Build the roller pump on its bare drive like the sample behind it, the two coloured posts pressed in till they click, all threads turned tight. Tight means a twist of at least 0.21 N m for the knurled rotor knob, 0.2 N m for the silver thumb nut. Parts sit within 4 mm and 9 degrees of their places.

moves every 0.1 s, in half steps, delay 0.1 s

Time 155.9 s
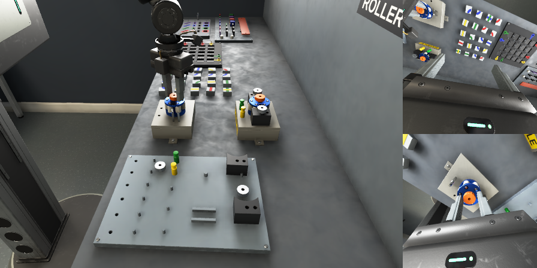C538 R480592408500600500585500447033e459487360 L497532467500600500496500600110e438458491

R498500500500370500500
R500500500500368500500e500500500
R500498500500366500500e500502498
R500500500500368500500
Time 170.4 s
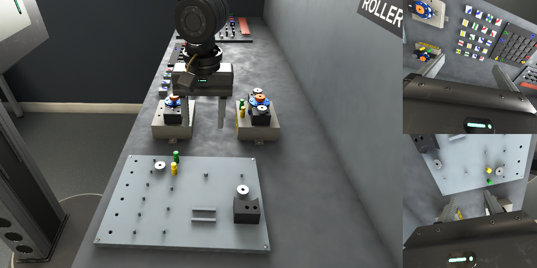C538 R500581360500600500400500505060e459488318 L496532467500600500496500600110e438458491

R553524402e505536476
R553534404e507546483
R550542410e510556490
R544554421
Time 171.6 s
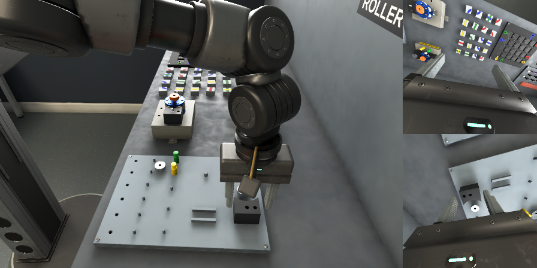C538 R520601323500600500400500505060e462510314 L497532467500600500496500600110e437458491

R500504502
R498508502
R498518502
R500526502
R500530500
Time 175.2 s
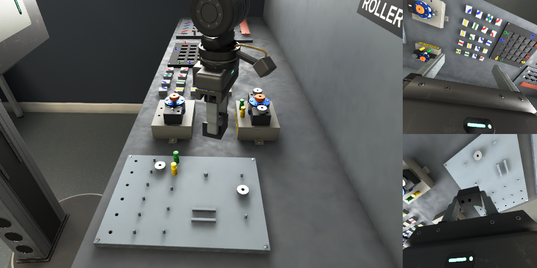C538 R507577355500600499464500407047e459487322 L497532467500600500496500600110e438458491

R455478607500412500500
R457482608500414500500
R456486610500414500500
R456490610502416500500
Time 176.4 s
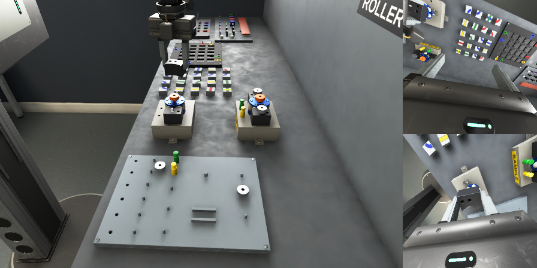C538 R480575419500600500598500479047e452477368 L496532467500600500496500600110e438458491

R500558498502486500500
R501530496
hold
hold
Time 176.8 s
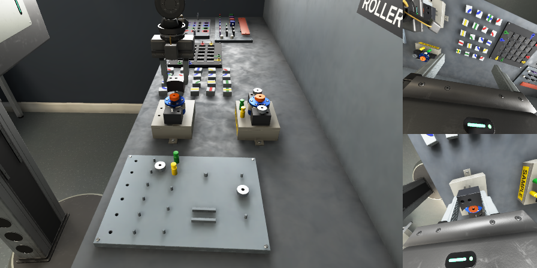C538 R480587420500600500600500495047e456487369 L497532467500600500496500600110e438458491

hold
hold
R502516498
R502530498500498500500e510530502
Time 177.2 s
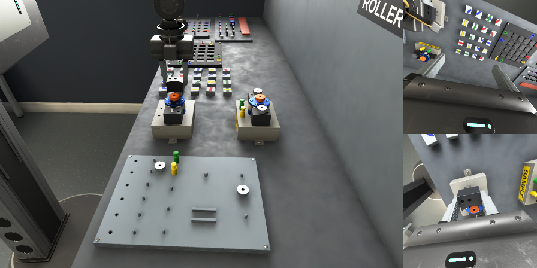C538 R480587420500600500600500495047e456487369 L496532467500600500496500600110e438458491

R500542500e515546499
R500542500
R500544500
R500538500
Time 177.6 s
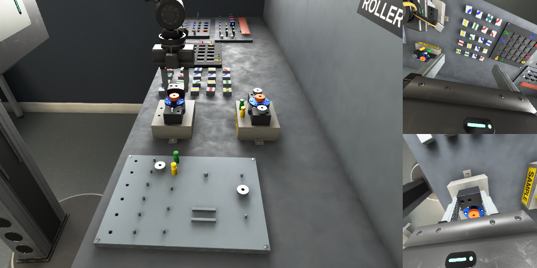C538 R480594420500600500600500496047e458494369 L496532467500600500496500600110e438458491

R500524500
hold
hold
R500500500
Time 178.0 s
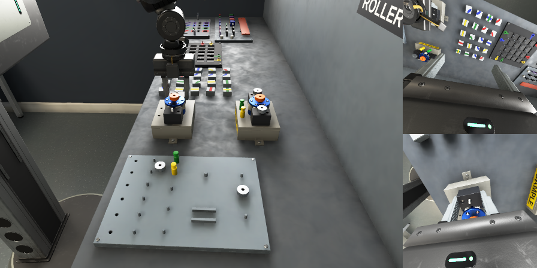C538 R480599420500600500600500495047e459498369 L496532467500600500496500600110e438458491

hold
R500500500500500500510
R500500500500500500508
hold
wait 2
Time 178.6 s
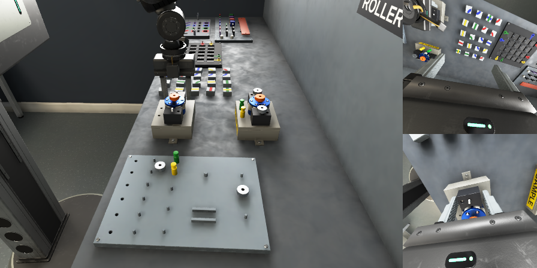C538 R480599420500600500600500495056e459498369 L497532467500600500496500600110e438458491

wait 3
R500480500
R500456500
R500424500
R502408492500498500500
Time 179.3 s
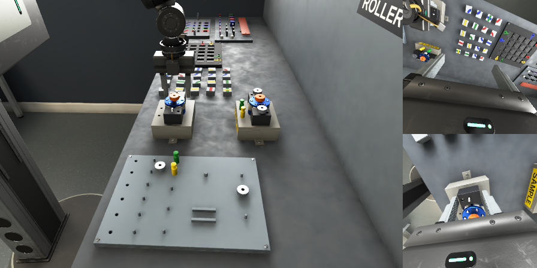C538 R480596420500600500600500496055e459496369 L497532467500600500496500600110e438458491

R520420459500496500500
R538452422500494500481
R551480394
R555496386500496500500
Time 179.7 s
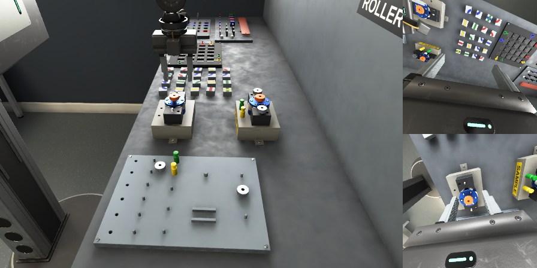C538 R483581413500600500600500498055e458485361 L496532467500600500496500600110e438458491

R557500387500494500500
R554502390
R551504392498494500500
R552508390498494500500e507520430
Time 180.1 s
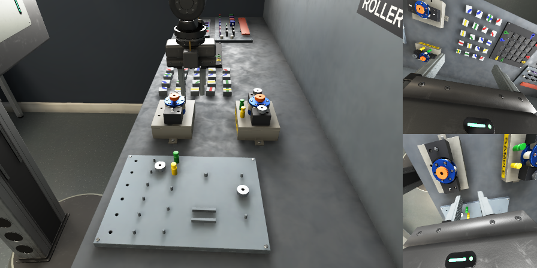C538 R493581393500600501600500501036e459484345 L497532467500600500497500600110e438458491

R554514390500494500500e510536427
R554520388500494500500e509540432
R554528390500494500500e507542442
R551532392498494500500e508550451
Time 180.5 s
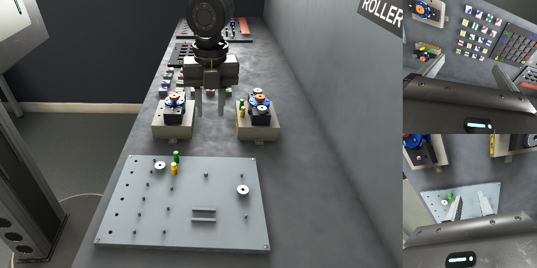C538 R504583372500600500600500505036e461489331 L496532467500600500496500600110e438458491

R548542397500496500500e508556459
R548550401500496500500e509562473
R543564413500496500500e509566485
R537572426498494500500e509568494
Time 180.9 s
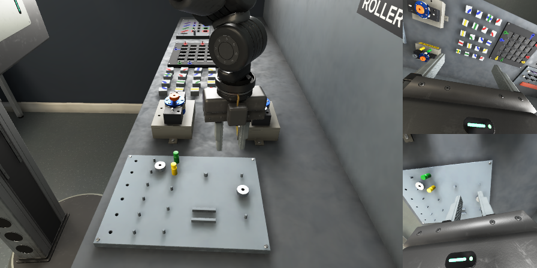C538 R515591349500600501600500509036e463499323 L496532467500600500496500600110e438458491

R523568454
R513554476498496498500
R505530495
hold
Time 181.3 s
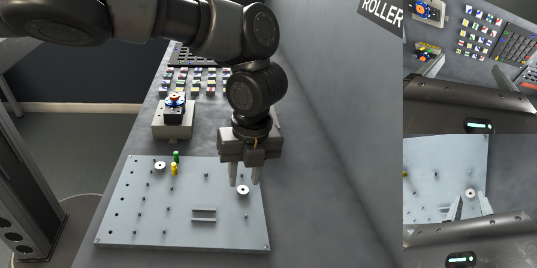C538 R520604338499600500599501512036e464511323 L497532467500600500496500600110e438458491

hold
hold
R500500500
R500502500
R500504502
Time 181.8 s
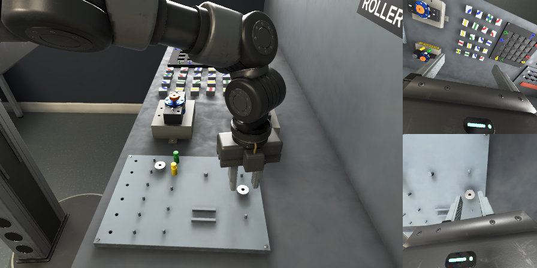C538 R521605338500600500599500512036e464512323 L497532467500600500496500600110e438458491

R498510502
R498516502
R498520500
R500518500
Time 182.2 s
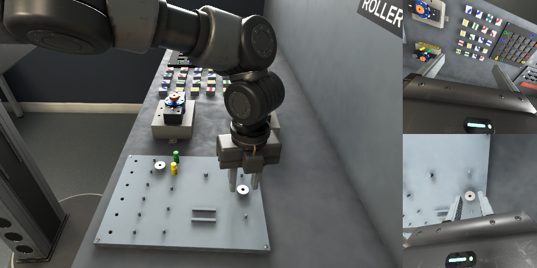C538 R520607338500600500599500512036e464513323 L497532467500600500496500600110e438458491

R500514500
hold
hold
hold
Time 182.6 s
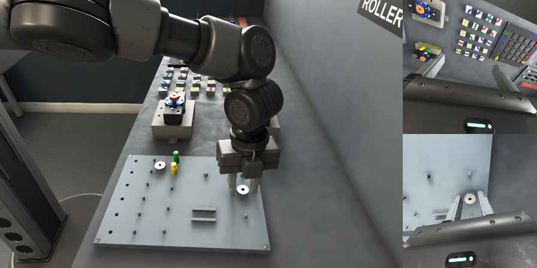C538 R520610338500600500599500512036e464515324 L497532467500600500496500600110e438458491

R500498500500500500464
hold
hold
hold
hold
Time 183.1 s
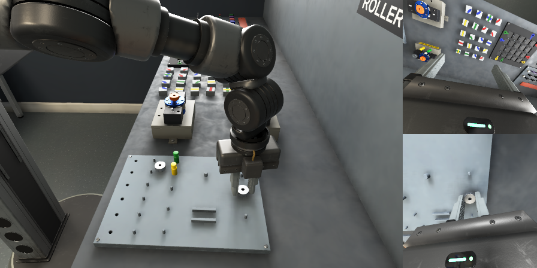C538 R520610338500600500599500512024e464515324 L497532467500600500496500600110e438458491

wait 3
R498480502500490500500
R492456509500482500500
R478432528500474500500
R461426554500472500500
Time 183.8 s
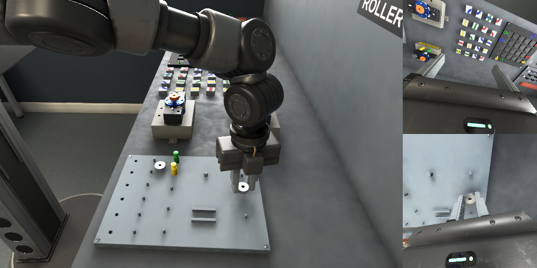C538 R520606339500600500598500518024e464512323 L497532467500600500496500600110e438458491

R447430575500470500500
R439442586500470502500
R433454593500468502500
R430464599502466502500
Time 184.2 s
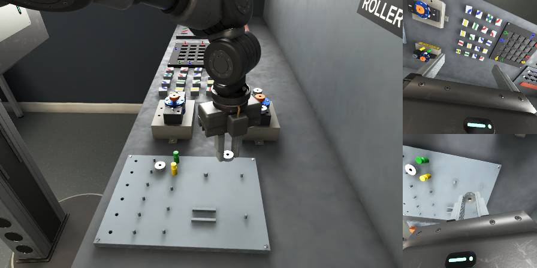C538 R511593352501600500593499537024e462499321 L496532467500600500496500600110e438458491

R428474600502466502500
R427480602500466502500
R428488600500468500500
R427492602500468500500
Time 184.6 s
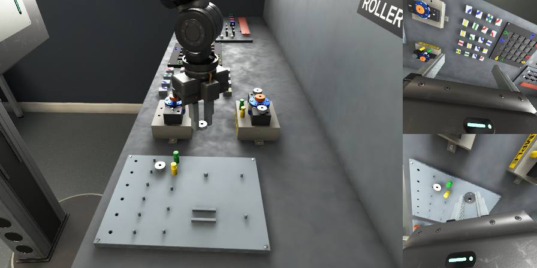C538 R497587371500600500582500557024e462493327 L497532467500600500496500600110e438458491

R430500599502470500500
R435504591500470500500
R450514570500474500500
R467518545500478502500
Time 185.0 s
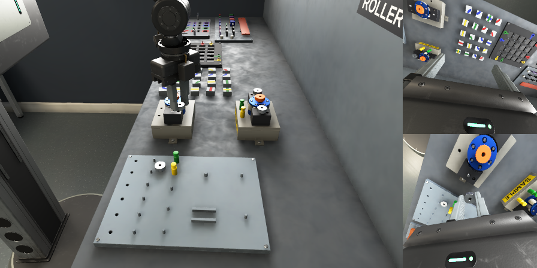C538 R483587390501600500568500573024e462491338 L497532467500600500496500600110e438458491

R483516523502486502500
hold
hold
hold
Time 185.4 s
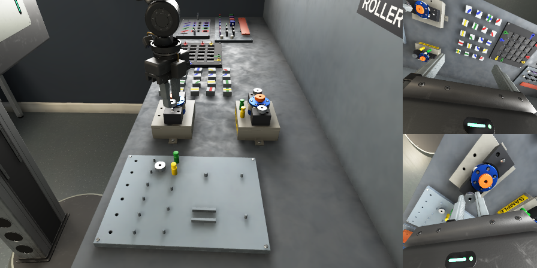C538 R479590396500600500560500580024e462493344 L497532467500600500496500600110e438458491

hold
R498502500500484500500
R498506500500468500500
R498510500500458500500
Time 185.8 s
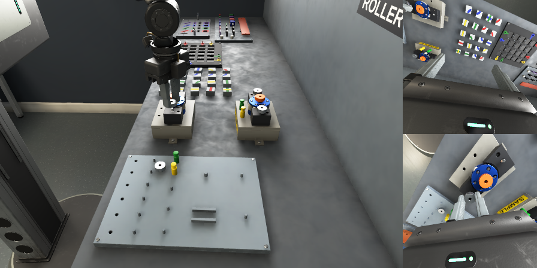C538 R479590396500600500558500581024e462492343 L497532467500600500496500600110e438458491

R500510500500460500500
R500512500500460500500
R500512500500462498500
R500508500500474498500
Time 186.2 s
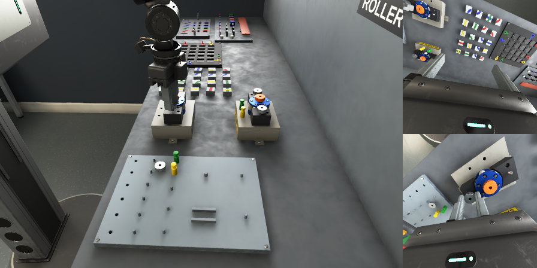C538 R479592396500600500533500594024e462492344 L497532467500600500496500600110e438458491

R500504500500488500500
hold
hold
R500504500500550500500
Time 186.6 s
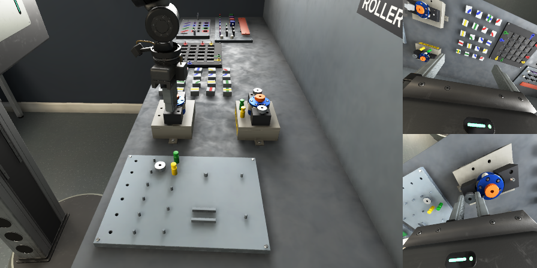C538 R479592396500600500522500597024e462492345 L496532467500600500496500600110e438458491

R500504500500598500500
R500502500500630500500
R500502500500632500500e506524491
R500502500500632500500
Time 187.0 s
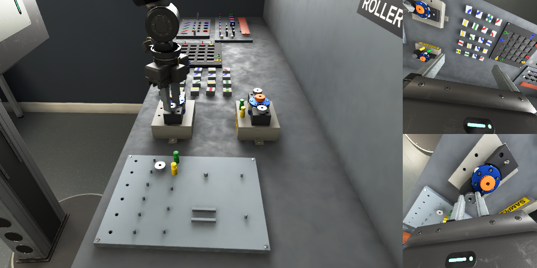C538 R479592396500600500558500581024e463495344 L496532467500600500496500600110e438458491

R500502500500632500500
R500502500500634500500e504518491
R500502500500632500500e501506494
R500502500500630500500
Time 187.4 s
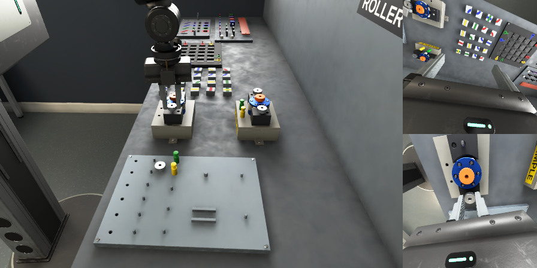C538 R479593396500600500600500495024e464500342 L497532467500600500496500600110e438458491

R500502500500630500500e500502498
R498502500500632500500e500502498
R498502500500632500500e499494504
R498502500500632500500
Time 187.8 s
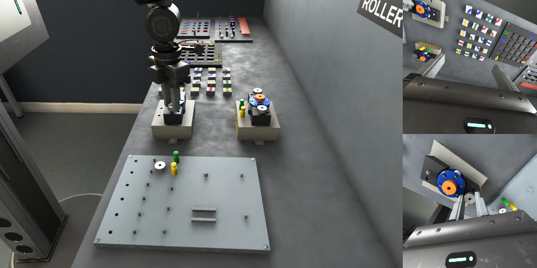C538 R479593396500600500560500420024e464500342 L497532467500600500496500600110e438458491

R498502500500630500500e500498500
R498502500500632500500e500502500
R498502500500632500500e499498504
R498502500500630500500e500504498
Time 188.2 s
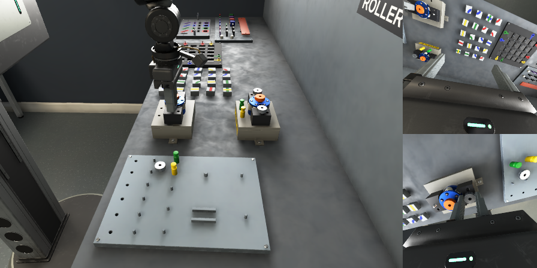C538 R479593396500600500476500403024e464500342 L497532467500600500496500600110e438458491

R498502500500630500500e500498500
R498502500500632500500e500500500
R498502500500630500500e501502496
R498502500500630500500e500502498
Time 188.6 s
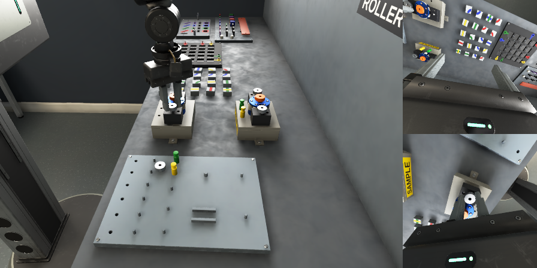C538 R479593396500600500410500457024e464500342 L497532467500600500496500600110e438458491

R498502500500630500500
R498502500500630500500e500500500
R498502502500632500500e500502500
R500502502500632500500
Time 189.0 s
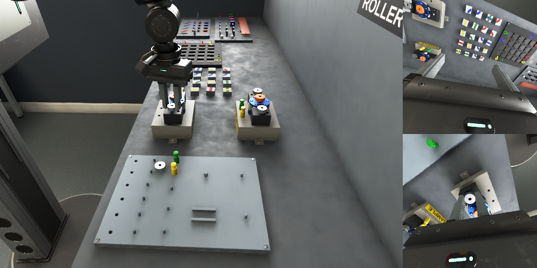C538 R479593396500600500409500542024e464501341 L497532467500600500496500600110e438458491

R500502500500624500500e501504496
R500502500500582500500
R500502500500536500500
R500502500500508500500
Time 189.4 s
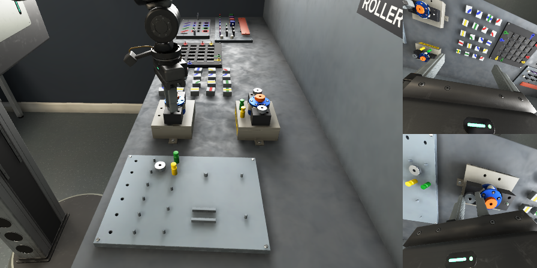C538 R479593396500600500464500593024e464501342 L496532467500600500496500600110e438458491

hold
hold
R500502500500500500510
R500502500500498500507
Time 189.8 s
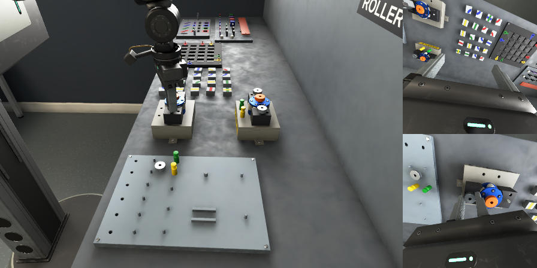C538 R479593396500600500468500595024e464501341 L496532467500600500496500600110e438458491

hold
hold
R500498500500474500500
R500498500500426500500e497480507
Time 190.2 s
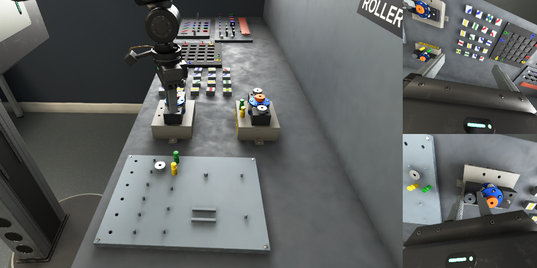C538 R479593396500600500466500594031e464501341 L497532467500600500496500600110e438458491

R500498500500388500500
R500498500500370500500e492464511
R500498500500370500500
R500498500500370500500
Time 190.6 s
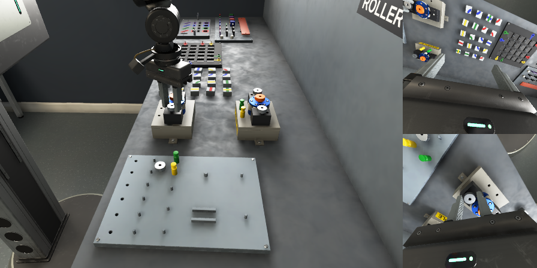C538 R479593396500600500412500547031e463497343 L497532467500600500496500600110e438458491

R500498500500370500500
R498500500500366500500e491470515
R500500500500368500500
R500500500500368500500
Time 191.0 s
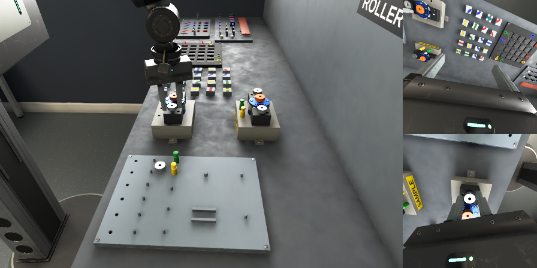C538 R479593396500600500408500461031e462491346 L497532467500600500496500600110e438458491

R500500500500368500500
R500500500500368500500
R500498500500368500500e498492502
R500498500500368500500
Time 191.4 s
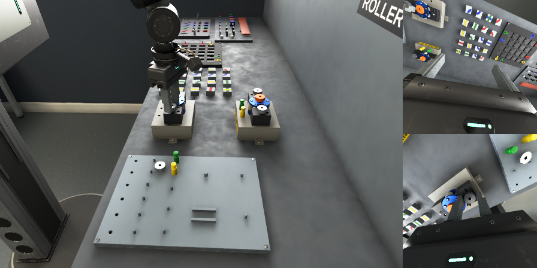C538 R479593396500600500472500404031e460487349 L497532467500600500496500600110e438458491

R498500500500368500500e501502496
R500500500500368500500
R500502500500368500500e503506494
R500500500500366500500
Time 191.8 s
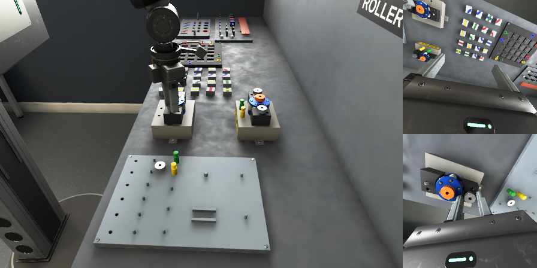C538 R479593396500600500557500418031e460486349 L497532467500600500496500600110e438458491

R498500500500370500500e503506493
R500500500500368500500
R500500500500368500500e501504496
R500498500500368500500e500500500
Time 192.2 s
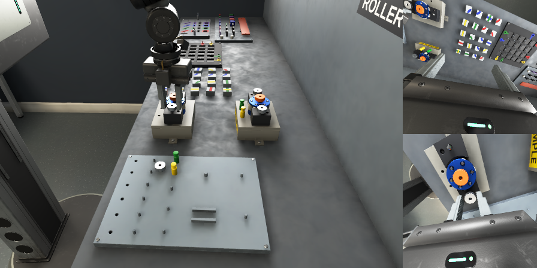C538 R479593396500600500600500492031e460486349 L497532467500600500496500600110e438458491

R498500500500368500500e501502496
R500500500500368500500e500500498
R500500498500396500500e503506496
R500500500500442500500
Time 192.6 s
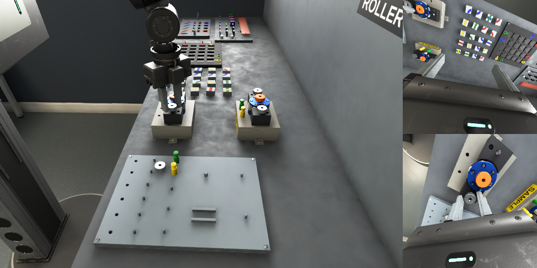C538 R479593396500600500569500572031e460486349 L497532467500600500496500600110e438458491

R500500500
hold
hold
R500498500500500500469
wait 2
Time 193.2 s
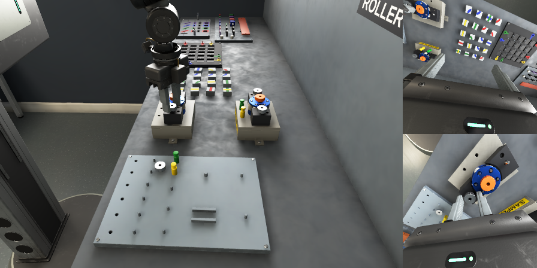C538 R479593396500600500557500582031e461487348 L497532467500600500496500600110e438458491

hold
hold
hold
R500500500500528500500
R500500500500574500500
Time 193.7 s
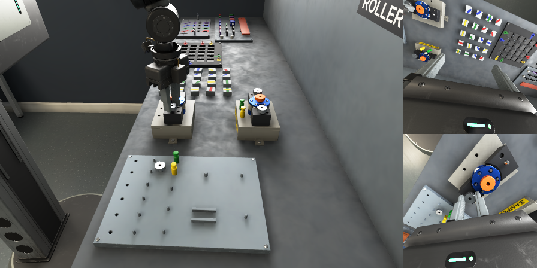C538 R479593396500600500557500582024e461487348 L497532467500600500496500600110e438458491

R500500500500614500500
R500500500500630500500
R500500500500632500500
R498500500500632500500
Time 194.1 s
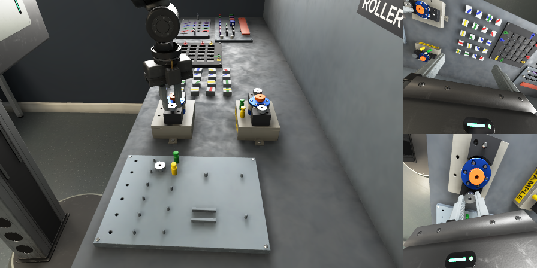C538 R479593396500600500595500532024e462491346 L497532467500600500496500600110e438458491

R498500500500632500500
R498500500500632500500e506526491
R498500500500632500500
R498500500500634500500
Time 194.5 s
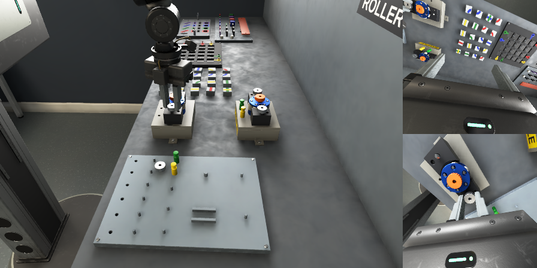C538 R479593396500600500585500447024e464497343 L497532467500600500496500600110e438458491

R498500500500632500500e503516494
R498500500500632500500e500502498
R498500500500630500500e499496504
R498500500500630500500e500500500
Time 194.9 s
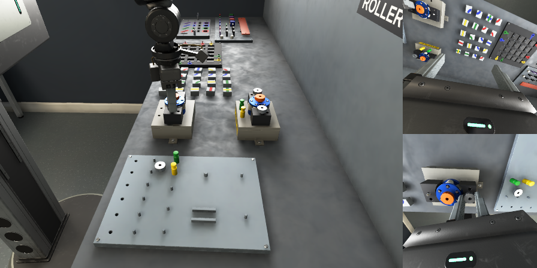C538 R479593396500600500511500401024e464500342 L497532467500600500496500600110e438458491

R498500500500632500500e500504498
R498500500500632500500e500500502
R498500500500632500500e500500500
R498500500500632500500e499496504
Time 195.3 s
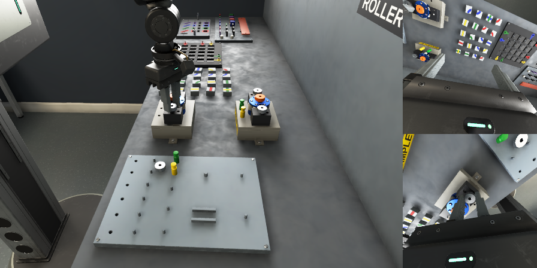C538 R479593396500600500430500429024e464500342 L497532467500600500496500600110e438458491

R498500500500632500500
R500500500500632500500e500498502
R500500500500632500500e500500500
R500500500500632500500e499494504
